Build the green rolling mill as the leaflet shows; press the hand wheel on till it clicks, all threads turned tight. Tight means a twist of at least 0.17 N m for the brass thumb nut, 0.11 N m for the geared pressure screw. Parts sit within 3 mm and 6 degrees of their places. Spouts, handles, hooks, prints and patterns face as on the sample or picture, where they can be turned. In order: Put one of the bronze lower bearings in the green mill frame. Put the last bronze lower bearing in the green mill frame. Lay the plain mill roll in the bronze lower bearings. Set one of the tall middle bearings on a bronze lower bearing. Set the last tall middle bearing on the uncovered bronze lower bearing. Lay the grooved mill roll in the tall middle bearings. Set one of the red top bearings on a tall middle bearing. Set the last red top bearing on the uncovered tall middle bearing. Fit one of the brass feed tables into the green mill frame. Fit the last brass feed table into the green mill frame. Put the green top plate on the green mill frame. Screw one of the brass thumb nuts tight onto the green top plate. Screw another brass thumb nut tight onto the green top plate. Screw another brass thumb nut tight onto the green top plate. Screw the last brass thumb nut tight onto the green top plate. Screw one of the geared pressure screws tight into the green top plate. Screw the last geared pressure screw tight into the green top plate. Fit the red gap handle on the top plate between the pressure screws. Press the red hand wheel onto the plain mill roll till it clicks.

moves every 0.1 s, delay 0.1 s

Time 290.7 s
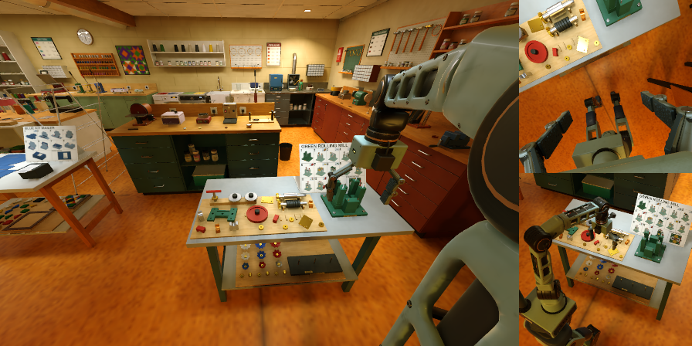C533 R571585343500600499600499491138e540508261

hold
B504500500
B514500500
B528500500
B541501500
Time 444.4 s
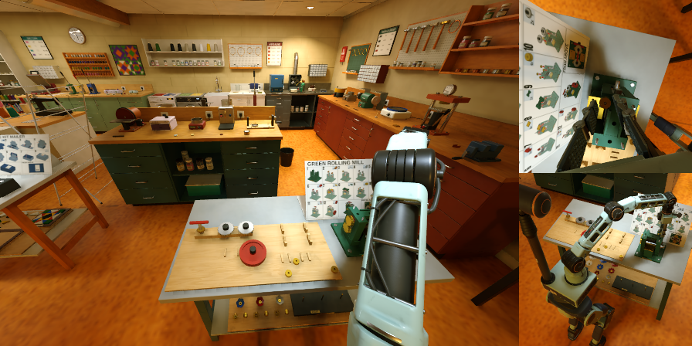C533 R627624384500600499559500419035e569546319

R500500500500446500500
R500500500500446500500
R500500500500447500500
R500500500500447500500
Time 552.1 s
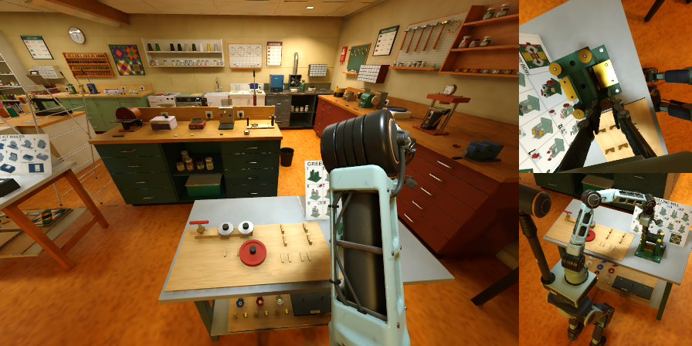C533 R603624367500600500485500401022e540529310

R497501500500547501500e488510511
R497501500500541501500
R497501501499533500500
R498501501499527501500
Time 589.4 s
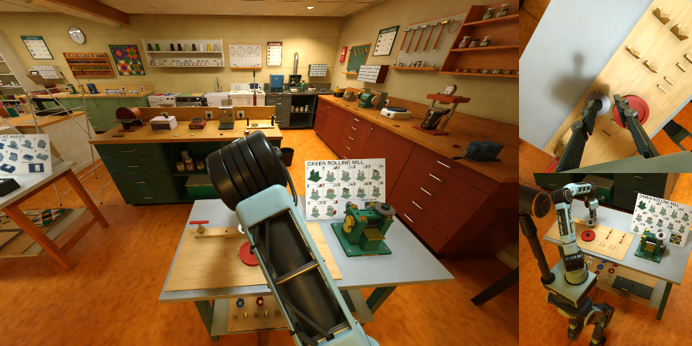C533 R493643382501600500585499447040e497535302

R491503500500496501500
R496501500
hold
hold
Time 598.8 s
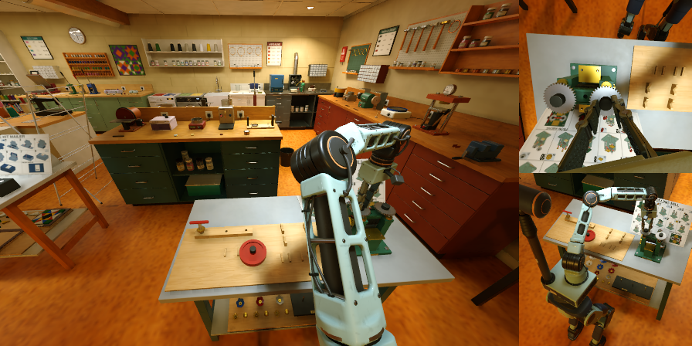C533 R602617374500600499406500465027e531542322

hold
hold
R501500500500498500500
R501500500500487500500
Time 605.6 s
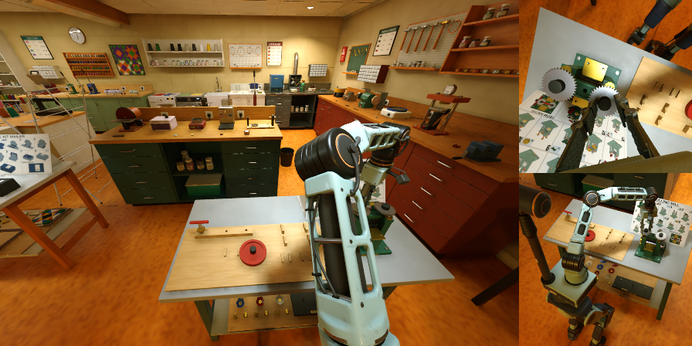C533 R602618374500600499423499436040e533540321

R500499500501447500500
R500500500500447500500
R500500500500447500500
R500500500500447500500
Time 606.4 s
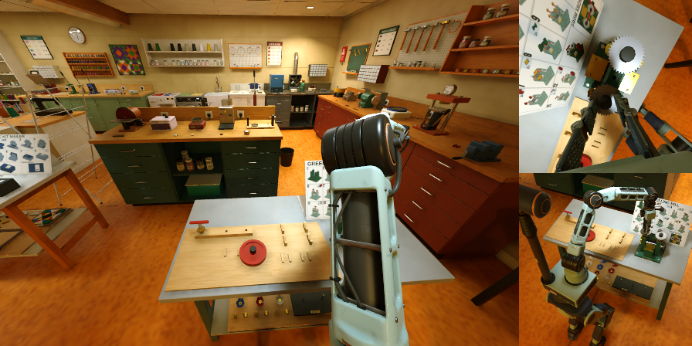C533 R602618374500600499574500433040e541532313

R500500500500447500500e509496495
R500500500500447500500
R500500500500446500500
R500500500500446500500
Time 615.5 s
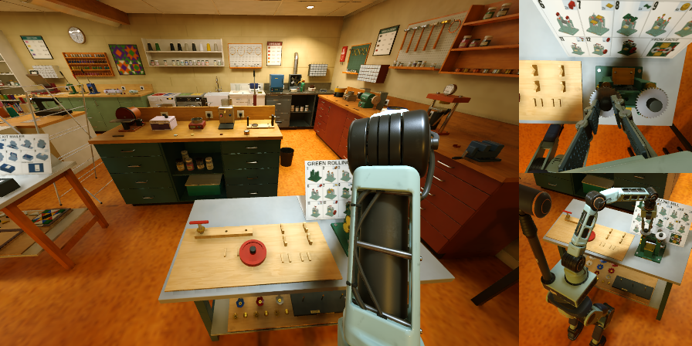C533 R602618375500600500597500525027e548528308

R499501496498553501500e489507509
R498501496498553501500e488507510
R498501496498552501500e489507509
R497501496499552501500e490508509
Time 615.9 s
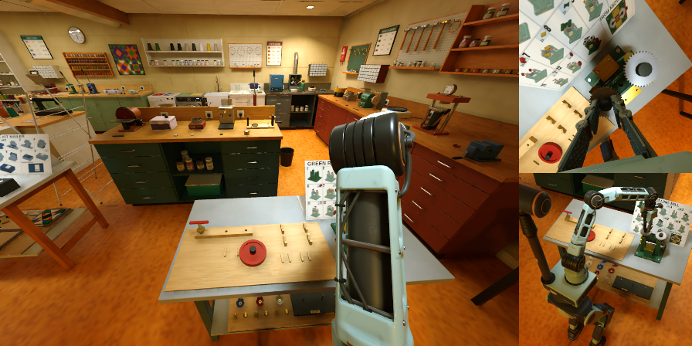C533 R602618375500600500590500457027e543530311

R497501496499553501500e490508509
R497500497499553502500e490508509
R496500497499553502500
R496501498499553501500
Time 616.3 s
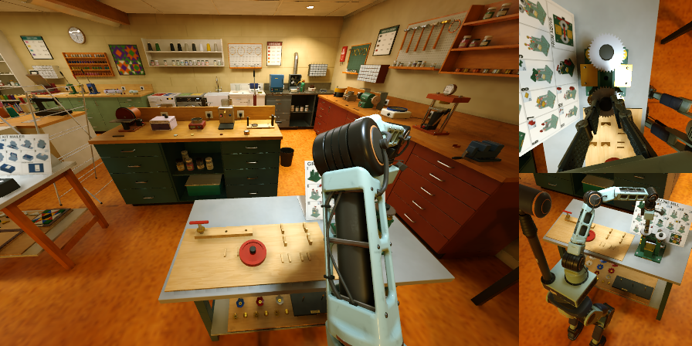C533 R603618374500600500524500403027e539534315

R496501498499552501500
R496500499499545501500
R496500499499539501500e492510508
R496500500499532501500e493510508
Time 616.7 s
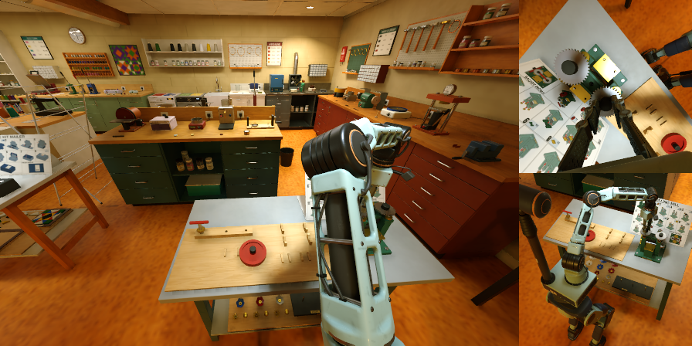C533 R603618374500600500453500412027e535537318

R496500500499528501500
R496500501499526501500
R497500501500526501500
R497500501500526501500
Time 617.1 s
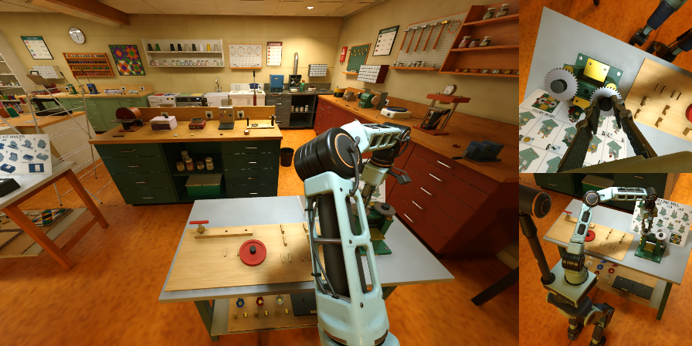C533 R602618374501600499421500439027e533540320

R497500501500524501500
R497500501500519501500
R500500500500499500500
hold
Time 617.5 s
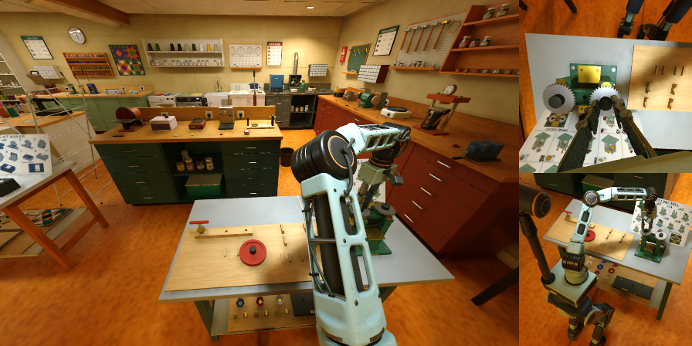C533 R602618374500600499407500463027e531542322

hold
hold
hold
R500500499500499500510
R500500499500499500509
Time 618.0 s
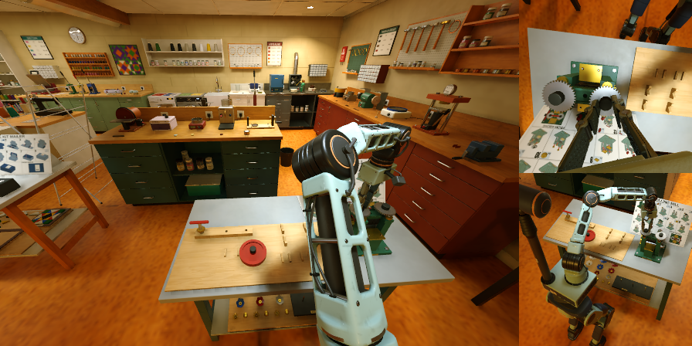C533 R602618374500600499410500457027e532541321

hold
hold
hold
R500495500
R499488500
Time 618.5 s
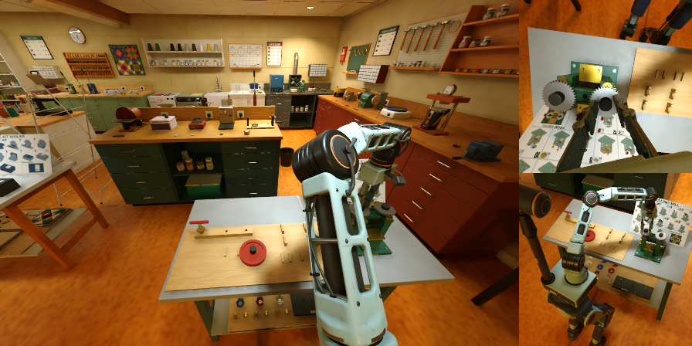C533 R602618374500600499410500456036e532541321

R490482500500498500500
R478480501500496500490
R463488501500493500500
R452500502500490500500e467491485
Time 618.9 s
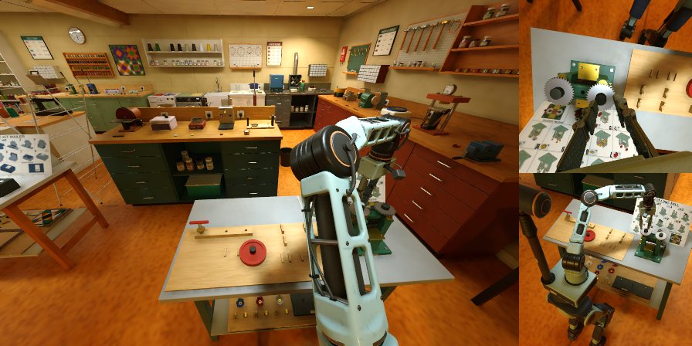C533 R598611374500600500411500454035e529538318

R446507502500489500500
R445509502499489500500
R445509501499489500500
R446509501500489500500
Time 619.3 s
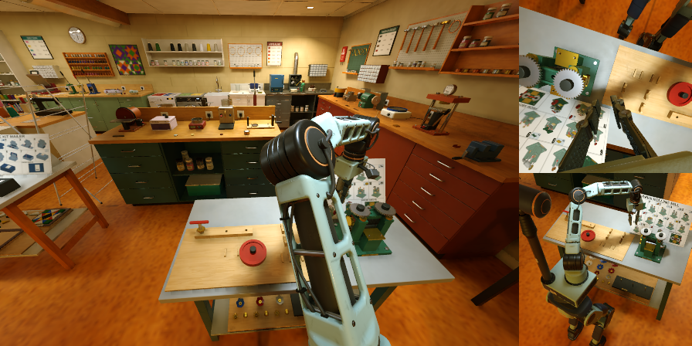C533 R575613375501600500420500440026e515534311

R445509501500488501500e474497483
R444509501500488501500
R446509502500489500500
R447509501499489500500
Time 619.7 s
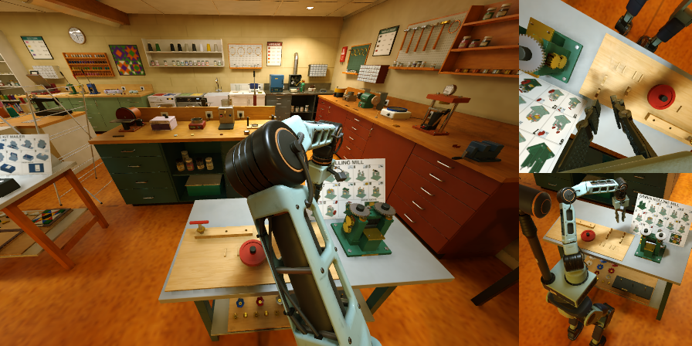C533 R551617376501600500432501427026e503532302

R446509501499489501500
R445510502500489501500e481504488
R446509502500489501500e481506489
R446509502500489500500e483506490
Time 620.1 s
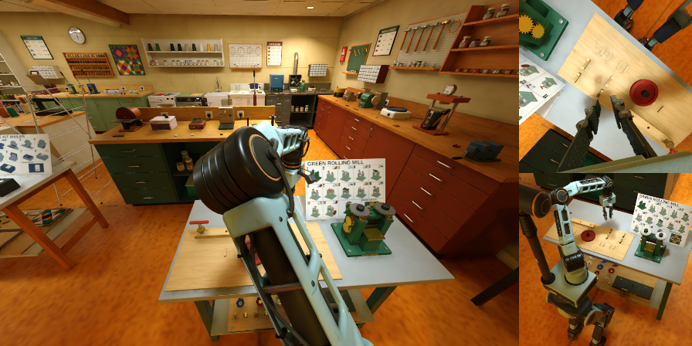C533 R527621376501600500445500416026e494533296

R446509501500489500500e483506491
R446509501500489501500e484508493
R445509502500488501500e485509495
R445510501500488501500e485511496
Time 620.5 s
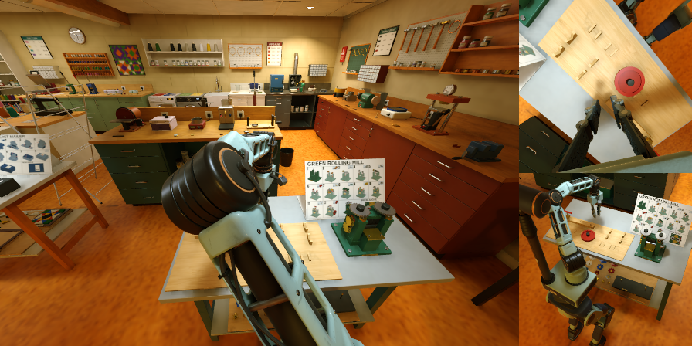C533 R503625377501600500460500408026e487536293

R445509501500489501500
R445509501500489501500
R446509502500489501500
R446509502501489501500
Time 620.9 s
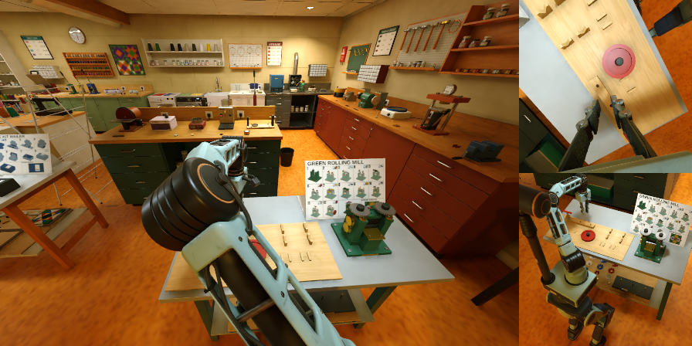C533 R479629378501600499477500403026e480541292

R445509502501488501500
R447509502500489500500e486522506
R448509502500489501500e487525509
R452508501500490501500
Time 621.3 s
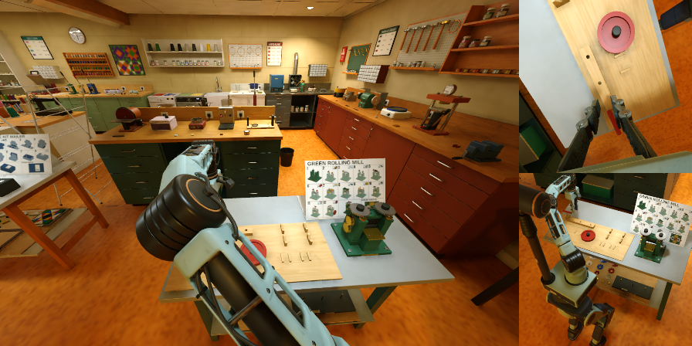C533 R458632379501600500492500400026e474550294

R465505501500493501500
R479503501501496501500
R490502501500498501500
R496501500500499501500
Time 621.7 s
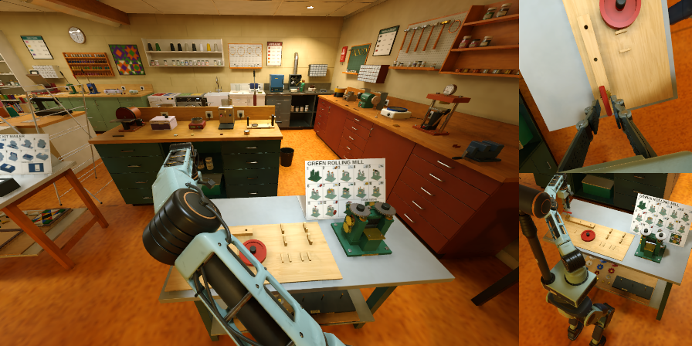C533 R439635379501600500506500400026e471558297

R500500501
hold
hold
R500504500
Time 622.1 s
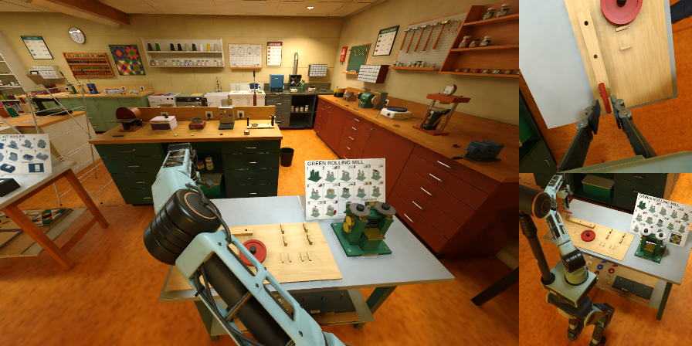C533 R438635379500600500506500400026e471558298

R500508500
R500514501
R500519501
R500520500
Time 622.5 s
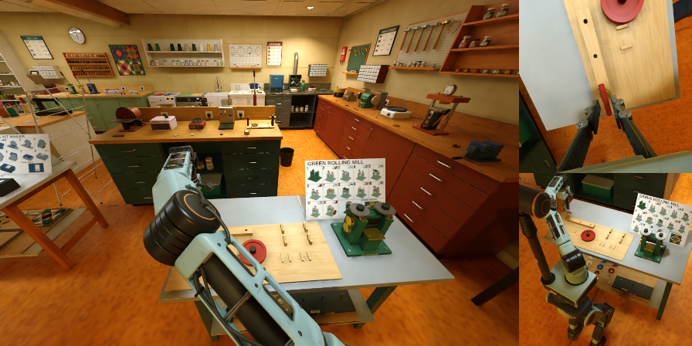C533 R438638379500600500506500400026e471559298

R500518499
R500512500
R501507500
hold
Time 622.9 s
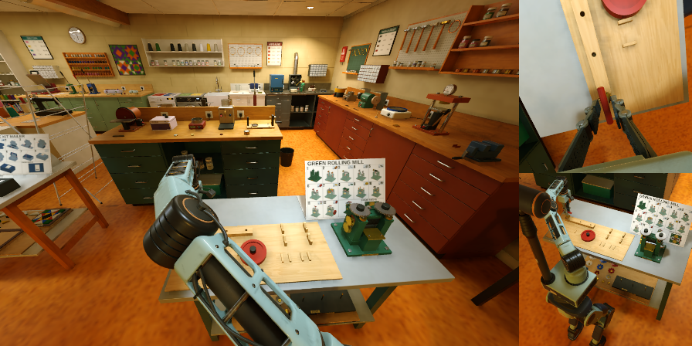C533 R438646379500600500507500400026e470562298

R500501500
R500500501501500500481
hold
R500500500
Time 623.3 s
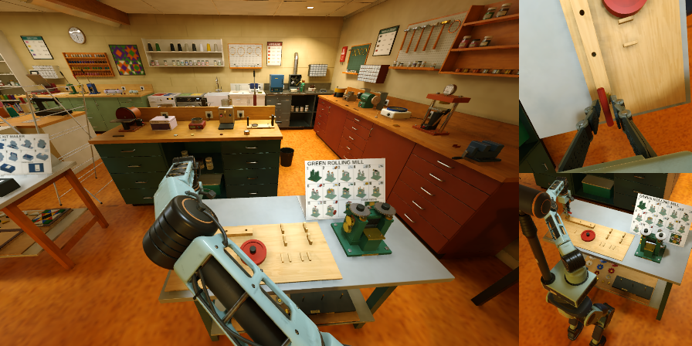C533 R438647379500600500507500400026e470562298

hold
hold
hold
hold
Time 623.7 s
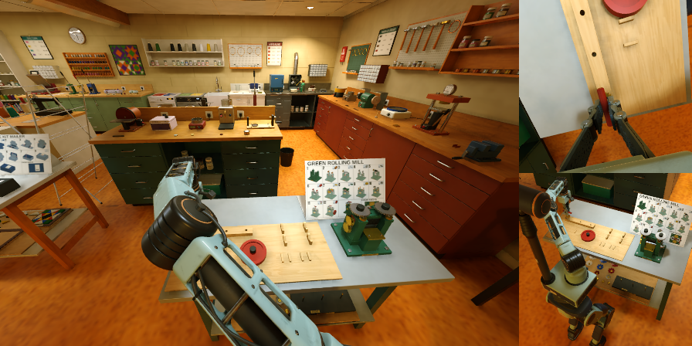C533 R438647379500600501507501400013e469562298

hold
R500494500
R502486500
R507476500
R516471500
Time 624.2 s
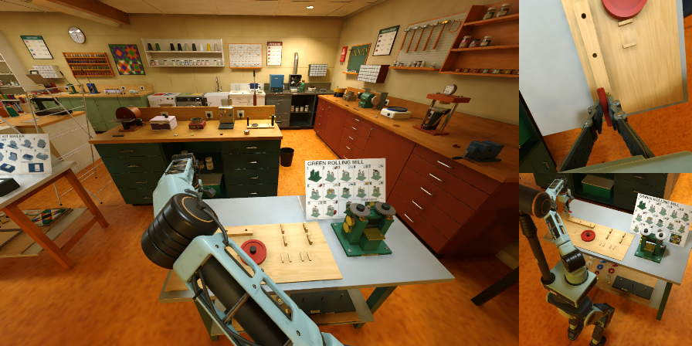C533 R439643379500600501507501400013e470560298

R530473499e507478492
R543479498
R550483499
R551486499499500499500
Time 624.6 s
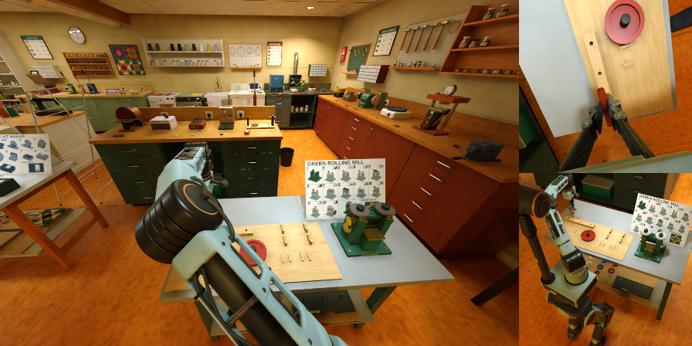C533 R451634379499600501506501400013e474551294

R551487499
R552487499e515482497
R551487499e515484497
R552487499e517484499
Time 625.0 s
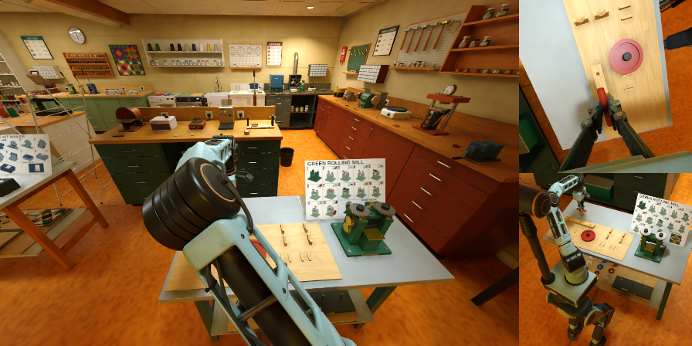C533 R476627378500600500506500400013e481541292

R553486500
R551486499
R551487499
R553486499
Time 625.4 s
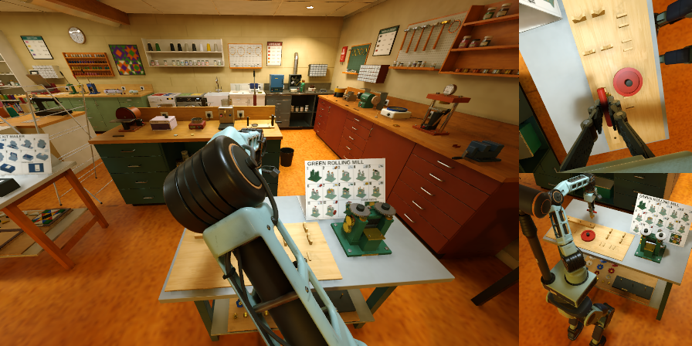C533 R499622378500600500506500400013e489533292

R551487499e517491504
R551487499
R552486499
R552486499
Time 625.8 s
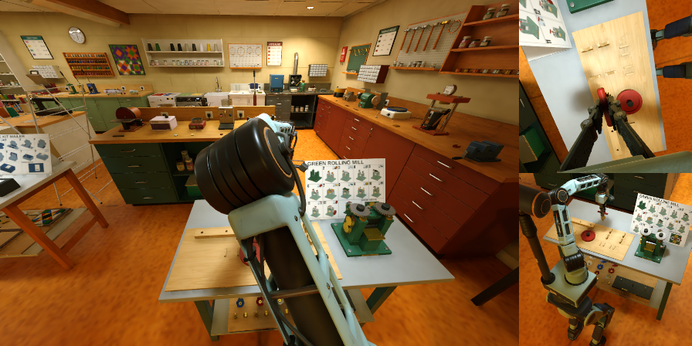C533 R522616377500600500506500400013e498529294

R553486499
R552487499
R550487499e518499511
R552486500e518501512
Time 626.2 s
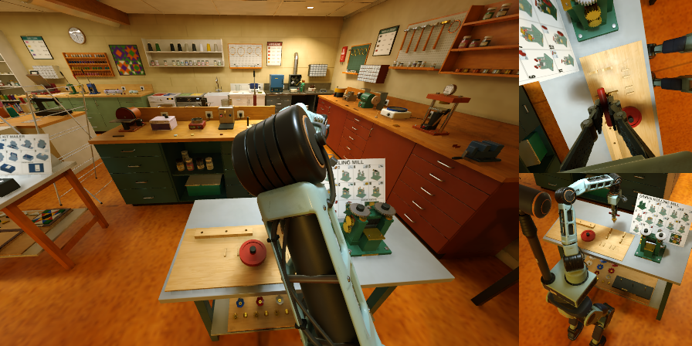C533 R545610377500600500506500400013e508526297

R552487500
R552487499
R552487499
R552487499
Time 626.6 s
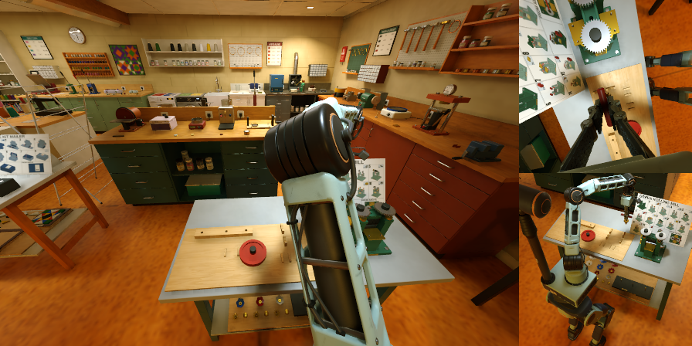C533 R565605376500600499506499400013e518526303

R552487499
R552486499e527509515
R552489499
R552493499
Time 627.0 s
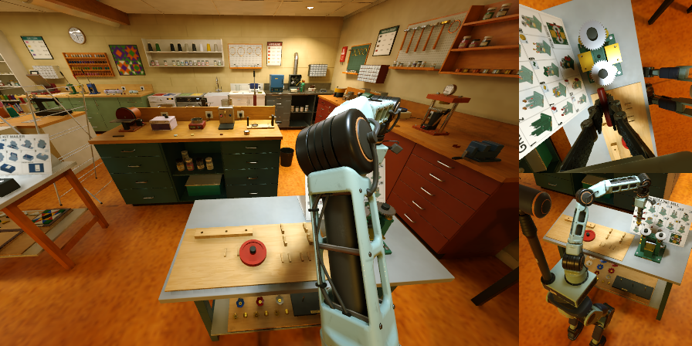C533 R591599376499600499506499400013e530529310

R552499499
R547507500
R533516500
R519520500
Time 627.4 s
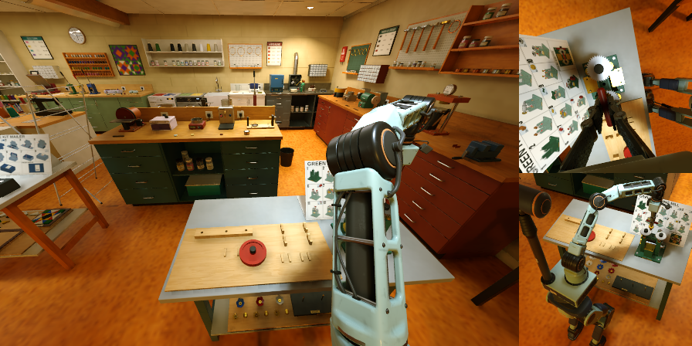C533 R612600375499600499506499400013e546536316

R508518500
R502514500
R500508500500500499500
hold
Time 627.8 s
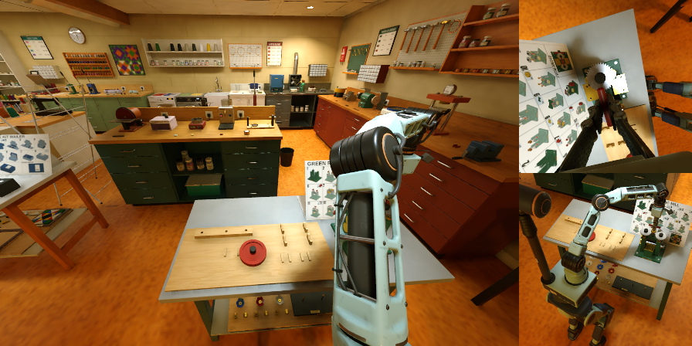C533 R616608375500600499506499400013e549538318

hold
R500502500
R500506500
R500508500
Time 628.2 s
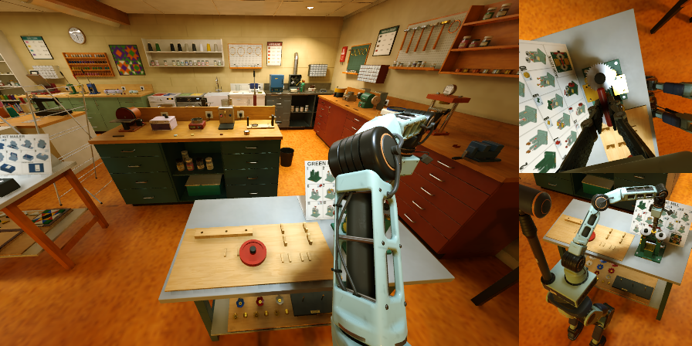C533 R616608375500600499506499400013e548538319

R500507500
R500506499
R500505499e497504504
R500505500e497504504
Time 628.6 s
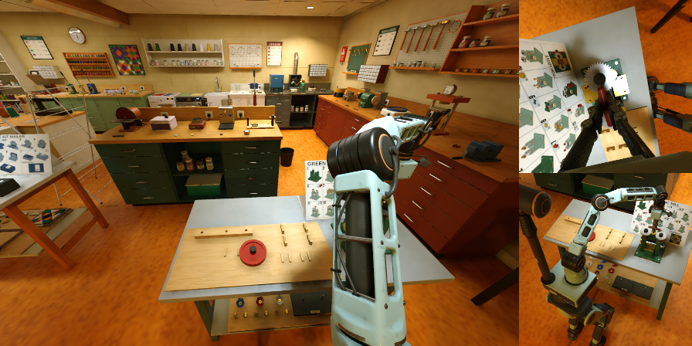C533 R616612375500600500506500400013e548539319

R500505500499500500500e499503503
R500503500e500501501
hold
hold
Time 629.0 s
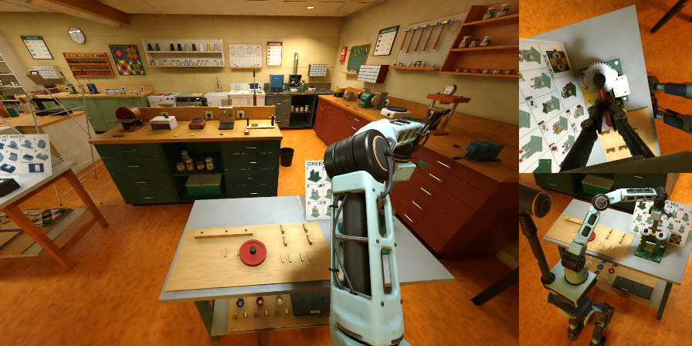C533 R616614375500600499506499400013e547540320

R500500500500500500510
R500500500500500500508
hold
hold
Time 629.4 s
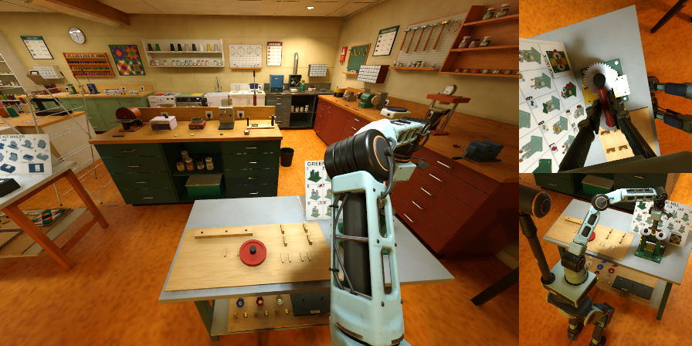C533 R616614375500600499506499400021e547540320

R500499500
R500494500
R499487500
R498476499
R494470499500500499500
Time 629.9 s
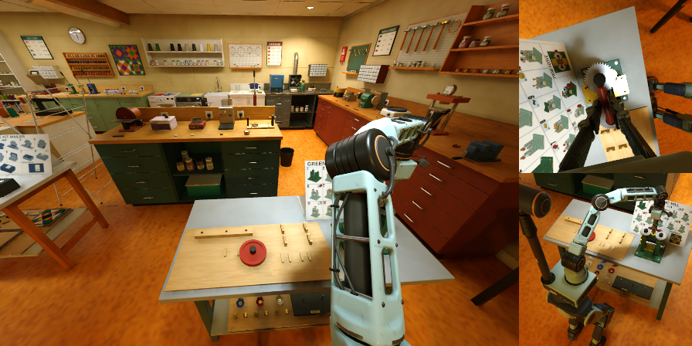C533 R616612375500600499506499400021e548539320

R481479497500500497500
R466493495500500495517
R455506493500500494500
R451514492500500493500e449485479
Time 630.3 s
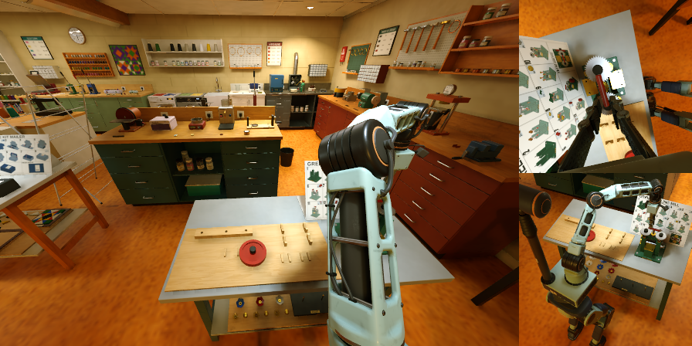C533 R608603374504600499506499400022e540533315

R452518492500500493500e452490479
R452520493500500494500e457492478
R453521493500499494500e461495479
R451522492500499494500e461498479
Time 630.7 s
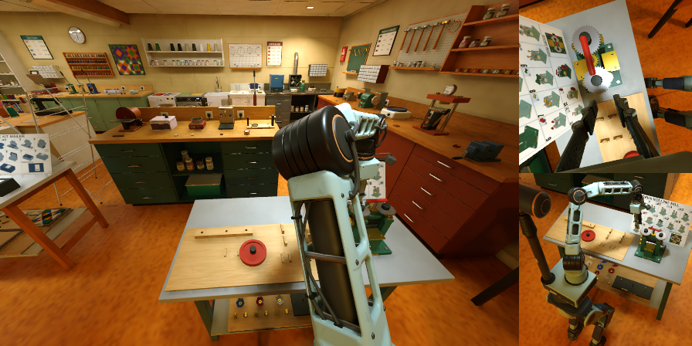C533 R589609371514599500506500400038e519527305

R452521492500500493500
R452520493500500493500
R452521493500500494500
R451521492500500494500
